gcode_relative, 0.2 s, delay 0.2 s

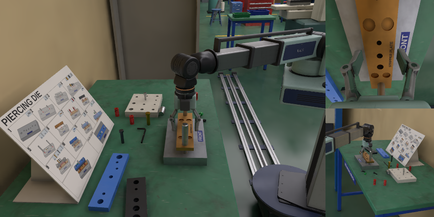R 446 617 69, 0 0 -100, -94 -34 0, 68. Base. Camera 175 1352 556, 39 -80 -46, -91 -42 -4

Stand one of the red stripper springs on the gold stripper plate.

G91 G1 X35.7 Y-7.4 Z13.6 A0.1 B-0.1 C-2.2 S58.0
